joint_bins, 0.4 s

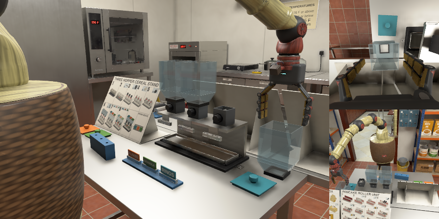R joints 37 58 25 38 0 59 -24, 667 -482 194, -1 0 -100, 23 97 0, 120. Torso joints 394. Base. Camera -208 -598 435, 81 53 -24, 54 -84 -2

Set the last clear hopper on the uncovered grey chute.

128 131 128 125 128 128 128 219 128 128 128 128
